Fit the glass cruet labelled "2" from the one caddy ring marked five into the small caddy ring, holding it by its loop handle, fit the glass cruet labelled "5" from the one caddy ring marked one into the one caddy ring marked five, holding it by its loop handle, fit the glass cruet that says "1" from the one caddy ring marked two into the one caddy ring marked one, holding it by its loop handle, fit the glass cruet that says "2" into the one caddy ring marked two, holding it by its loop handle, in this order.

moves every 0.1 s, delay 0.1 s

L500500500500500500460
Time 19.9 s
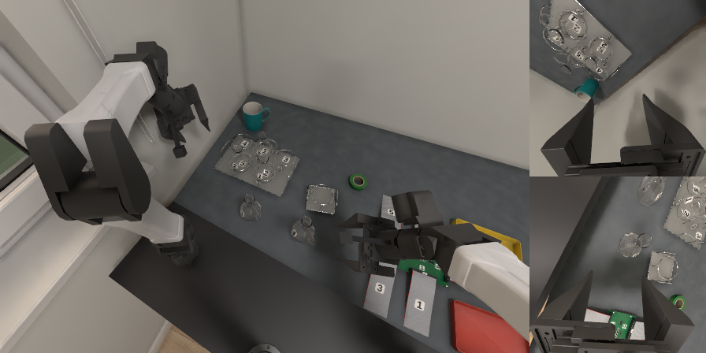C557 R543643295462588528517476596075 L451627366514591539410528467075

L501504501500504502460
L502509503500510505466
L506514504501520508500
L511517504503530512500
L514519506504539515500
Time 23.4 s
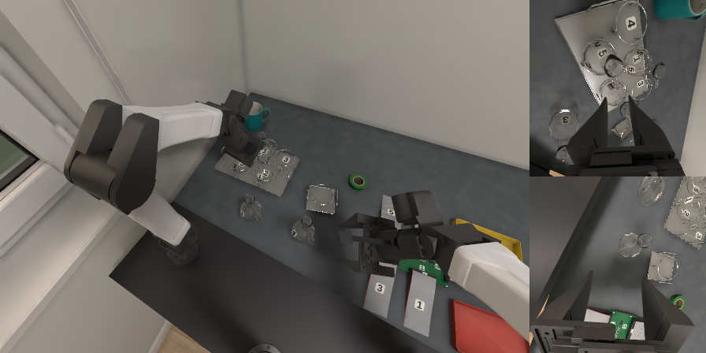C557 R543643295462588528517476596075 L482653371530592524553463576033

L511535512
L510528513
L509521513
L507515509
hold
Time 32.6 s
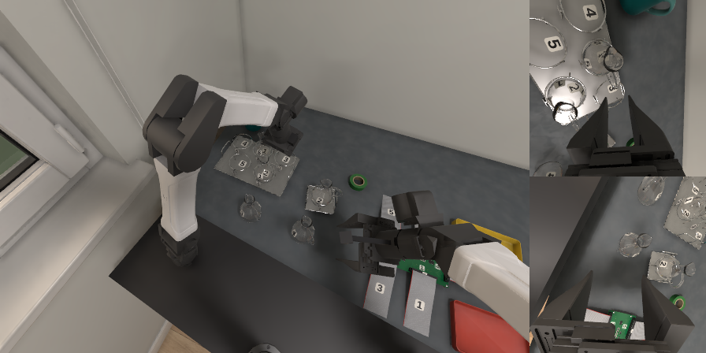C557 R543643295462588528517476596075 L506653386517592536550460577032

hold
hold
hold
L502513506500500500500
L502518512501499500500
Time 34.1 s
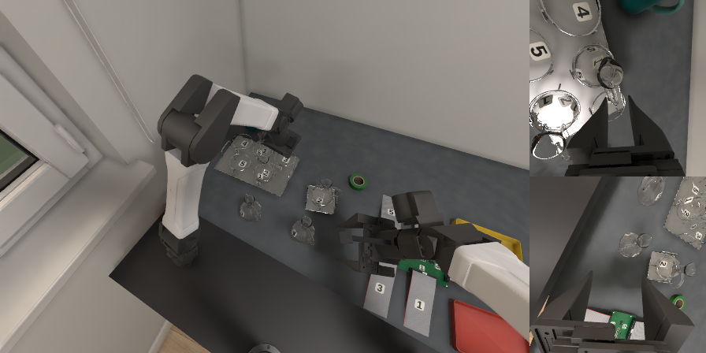C557 R543643295462588528517476596075 L507662391518591537551459576025

hold
hold
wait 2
L501484505502499499500
L501465505503499498500
L501453504
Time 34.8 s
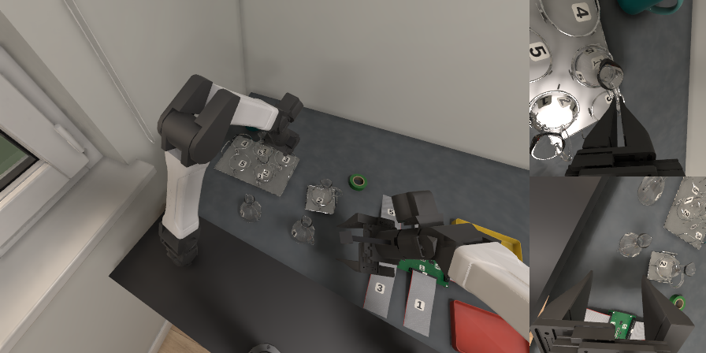C557 R543643295462588528517476596075 L507662391518591537551459576006

L500443503503500498500
L495441497502501498500
L487446488501502498500
L475457481501502498500
L465468476503502497500
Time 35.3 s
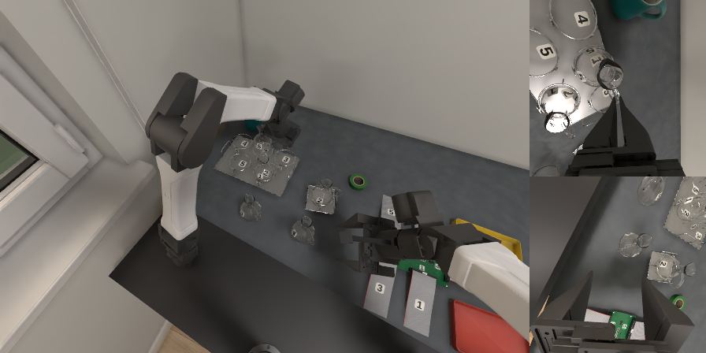C557 R543643295462588528517476596075 L505648389520591537550458576006

L457481470
L456491467
L466496474
L475497482
L484498491
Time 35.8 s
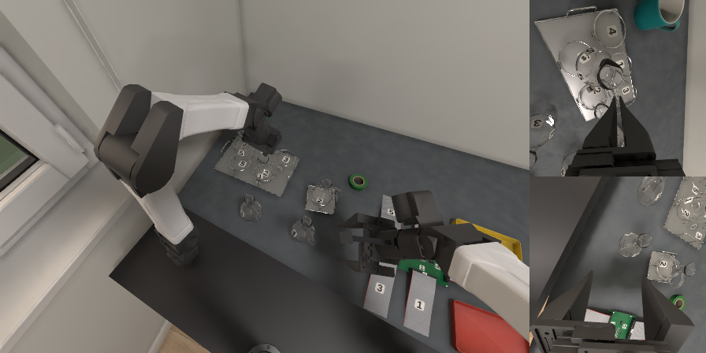C557 R543643295462588528517476596075 L489647376518592535550461577006

L492498498
L499496504
hold
hold
hold
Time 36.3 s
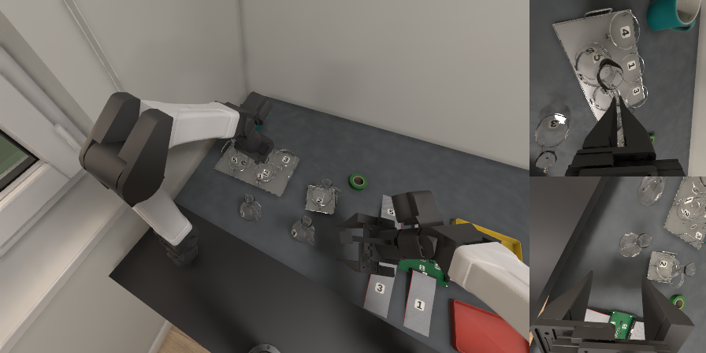C557 R543643295462588528517476596075 L486650374518592534551461577006

L499500508504499498500
L494511507502498499500
L493517507502497500500
L494521507
L498523507
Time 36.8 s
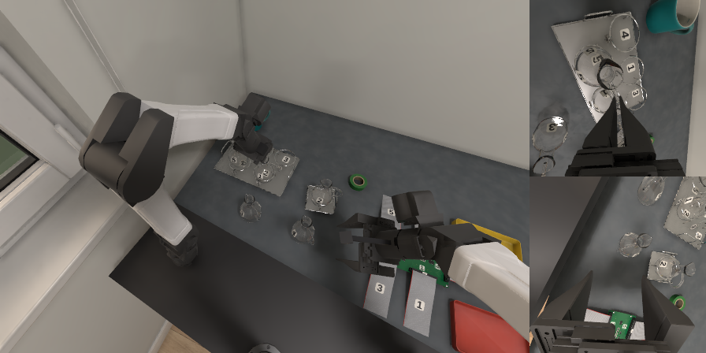C557 R543643295462588528517476596075 L484653374518592535549461578006

L500523508
L501523508
L499524506
L499522506
L498519505
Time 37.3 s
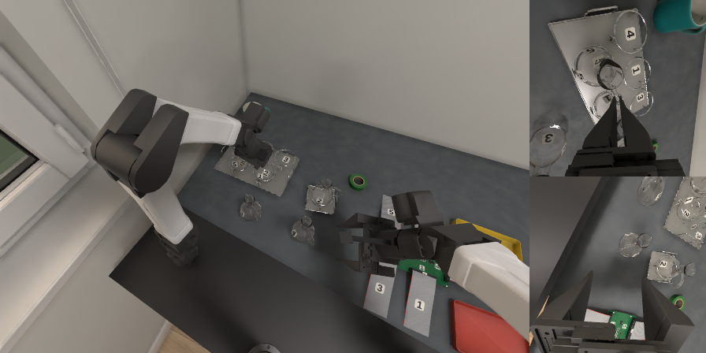C557 R543643295462588528517476596075 L485660375518592535549461578006

L499515505
hold
hold
hold
L497506503501499500526
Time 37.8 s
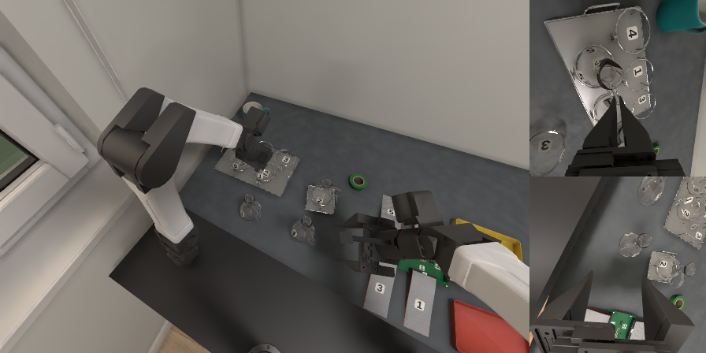C557 R543643295462588528517476596075 L485662376518591536549460577006

hold
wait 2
L497504500
L499487500501499500500
L502469499503499500500
L512457492503501500500
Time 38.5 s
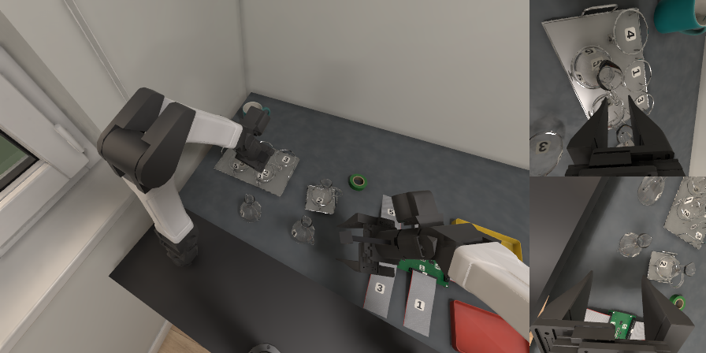C557 R543643295462588528517476596075 L485662376519591537549459577032

L525451485503504501500
L538463477502509502500
L542486468498512505500
L535503464495511507500
L527508467495508507500
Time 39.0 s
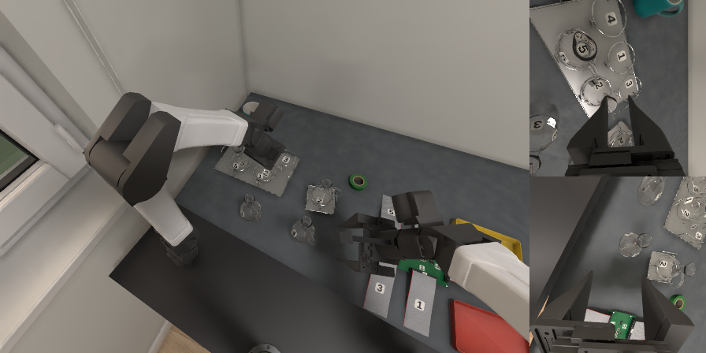C557 R543643295462588528517476596075 L496651372523590538556456570032

L519511478497504505500
L514513486499502503500
L507512493
hold
hold
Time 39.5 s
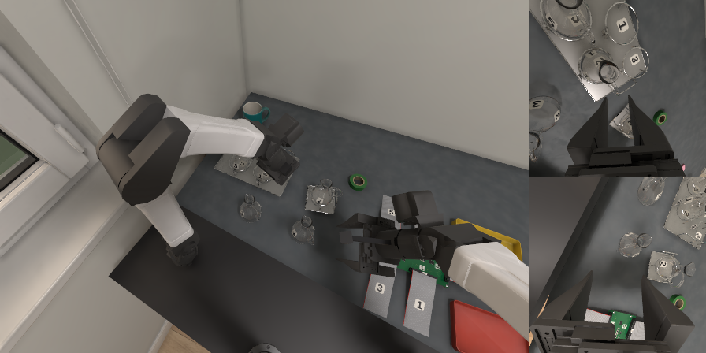C557 R543643295462588528517476596075 L505654362523592531565462566032

hold
L504504505503495499500
L508504508504492498500
L511509510505489497500
L512514511505488497500
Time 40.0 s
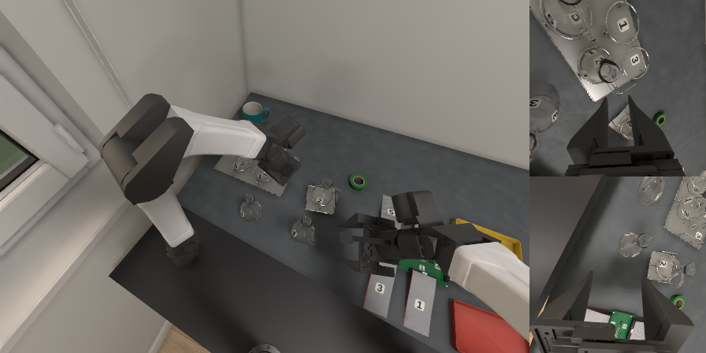C557 R543643295462588528517476596075 L506655362522592533562461568032

L512518513504491497500
L513520515503495497500
L512518515502497497500
L512515513502499497500
L511509511502499496500
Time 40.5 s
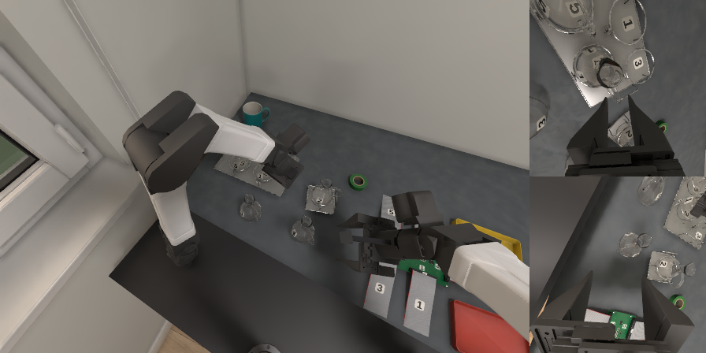C557 R543643295462588528517476596075 L508662364520592534559461571032

L510504510
hold
hold
L505502506501499498468
hold
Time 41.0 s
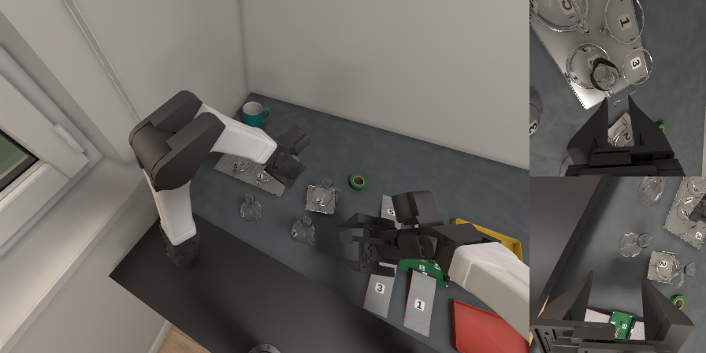C557 R543643295462588528517476596075 L509663365522591536558459570023

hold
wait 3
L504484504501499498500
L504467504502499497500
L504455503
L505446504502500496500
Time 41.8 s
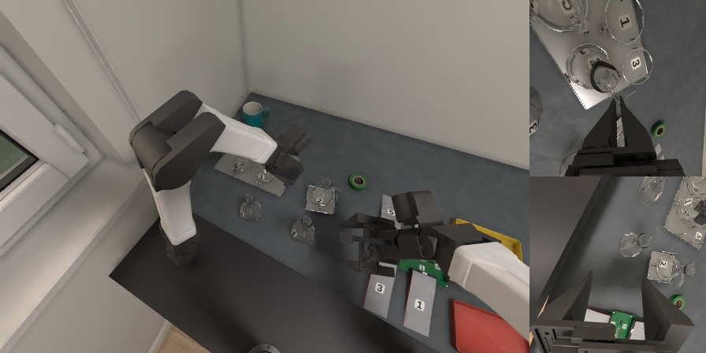C557 R543643295462588528517476596075 L509663365521591535558459570007

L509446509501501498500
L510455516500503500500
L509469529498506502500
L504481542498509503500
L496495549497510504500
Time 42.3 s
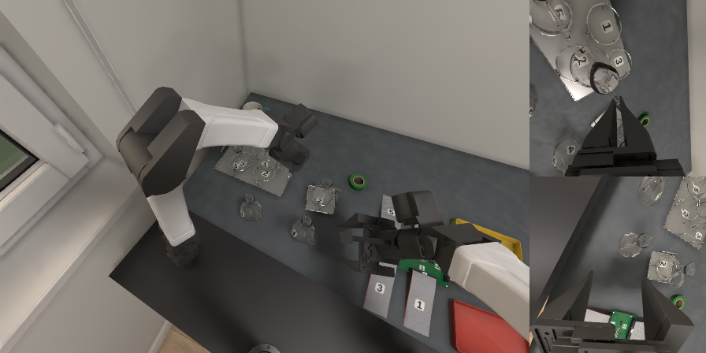C557 R543643295462588528517476596075 L513646371524590537558456569007

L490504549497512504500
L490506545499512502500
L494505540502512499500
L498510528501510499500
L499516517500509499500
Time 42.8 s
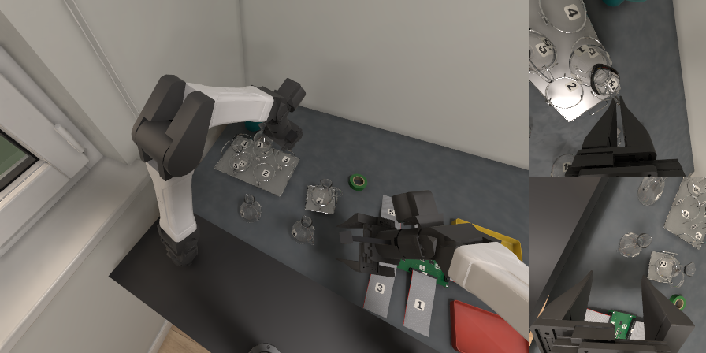C557 R543643295462588528517476596075 L508648387524591533563459566007

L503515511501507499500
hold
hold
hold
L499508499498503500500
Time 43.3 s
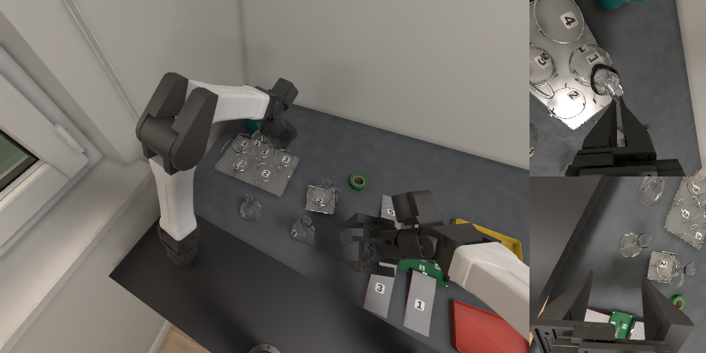C557 R543643295462588528517476596075 L507650389526591531566460563007

L495510494495504501500
L495511493493505500500
L494511494493506500500
L496510496493507499500
L499509498494508498500
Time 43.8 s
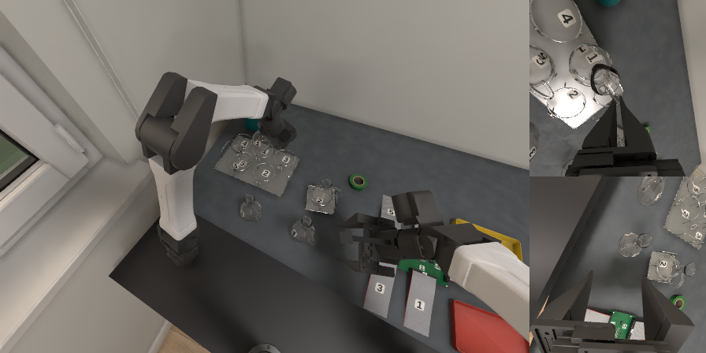C557 R543643295462588528517476596075 L507651389528592528567461563007

L502512501496509496500
L504515503497509495500
L504522504498508495500
L504528503
L505533503
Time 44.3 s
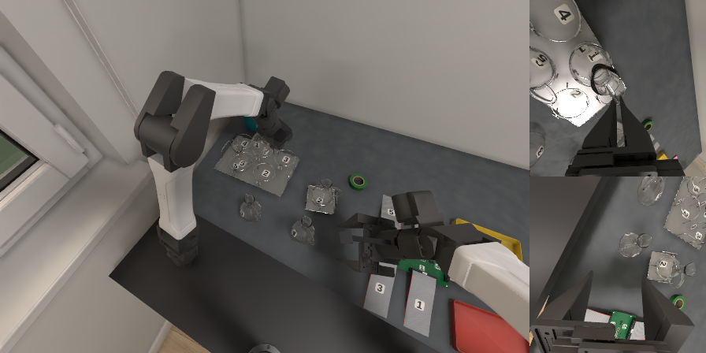C557 R543643295462588528517476596075 L506654389533592522570461560007

L505533503
L505529504
L503527503
L503519504
hold
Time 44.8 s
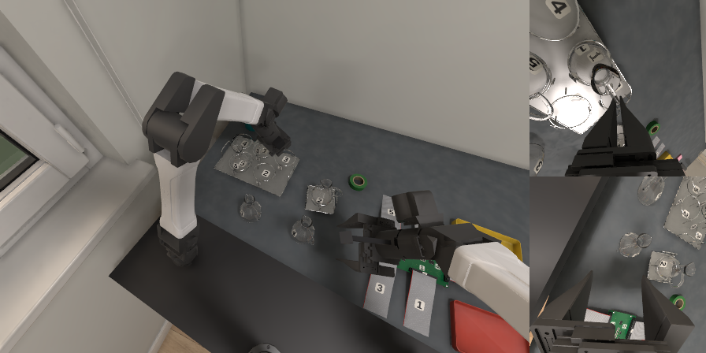C557 R543643295462588528517476596075 L506663388534592519571461559006

hold
hold
L502507503502502499526
hold
L501507502
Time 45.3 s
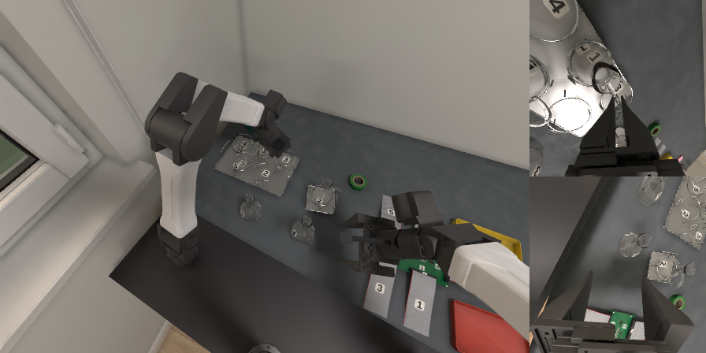C557 R543643295462588528517476596075 L507663389535591521571460558031

hold
L499505499
L497489497
L497470494500501499500
L503455487501498500500
L513443480502496499500
